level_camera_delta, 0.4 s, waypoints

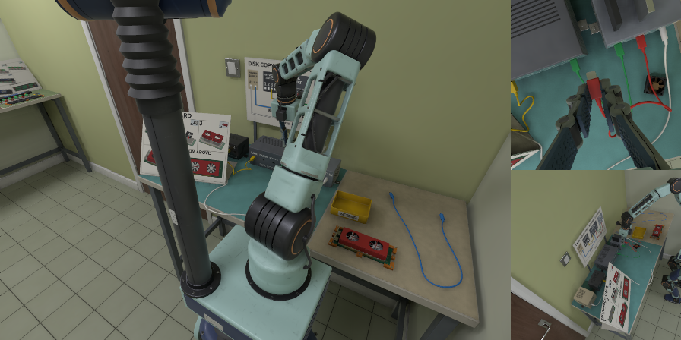R 120 476 901, 11 98 15, 82 0 -57, 15. Base. Camera 1527, -1 56 83, 100 2 0

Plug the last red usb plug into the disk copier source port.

R427518542501495500485
